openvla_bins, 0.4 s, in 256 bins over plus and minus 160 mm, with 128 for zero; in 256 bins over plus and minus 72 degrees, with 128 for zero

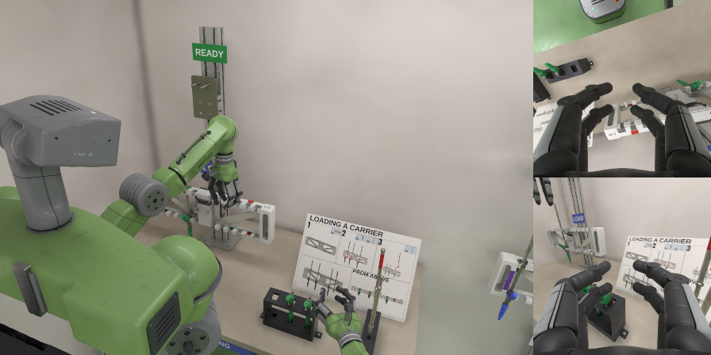R 189 349 1102, -15 -46 88, 99 -6 14, 30, tips 18 -23 147, 18 23 146, -18 23 146, -18 -23 146. L -138 80 1242, -3 89 46, -76 -32 56, 27, tips 18 22 147, 18 -21 147, -18 -21 147, -18 21 147. Base. Camera 1056, 2 -89 -46

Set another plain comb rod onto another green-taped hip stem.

128 128 128 128 128 128 61 128 128 128 128 128 128 128 128 128 128 128 128 128 128 128 128 128 128 54 128 128 128 128 128 128 128 128 128 128 128 128 127 57 128
